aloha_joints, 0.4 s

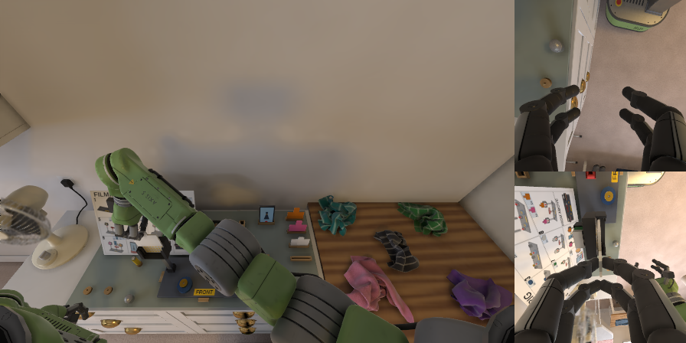R joints -55 55 28 22 153 117 19, 414 372 341, -8 26 -96, -100 0 8, 0, tips 18 -6 146, 18 8 146, -18 5 146, -18 -5 146. L joints 72 4 6 105 114 155 52, 196 550 138, 0 0 -100, -99 -16 0, 59, tips 18 38 146, 18 -37 147, -18 -37 147, -18 37 147. Torso joints 835. Base. Camera 114 4 885, 72 0 -70, 0 -100 0
[1.256, 0.072, 0.104, 1.833, 1.997, 2.697, 0.904, 0.46, 0.018, 0.038, 0.146, 0.018, -0.037, 0.147, -0.018, -0.037, 0.147, -0.018, 0.037, 0.147, -0.958, 0.954, 0.494, 0.389, 2.675, 2.042, 0.324, 0.00, 0.018, -0.006, 0.146, 0.018, 0.008, 0.146, -0.018, 0.005, 0.146, -0.018, -0.005, 0.146, 0.835, 0.000, 0.000, 0.000]

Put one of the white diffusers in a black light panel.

[1.256, 0.070, 0.106, 1.836, 1.995, 2.699, 0.903, 0.46, 0.018, 0.038, 0.146, 0.018, -0.037, 0.147, -0.018, -0.038, 0.147, -0.018, 0.038, 0.147, -0.955, 1.003, 0.387, 0.378, 2.722, 1.965, 0.368, 0.00, 0.018, 0.014, 0.134, 0.018, -0.023, 0.127, -0.018, -0.023, 0.127, -0.018, 0.023, 0.127, 0.835, 0.000, 0.000, 0.000]
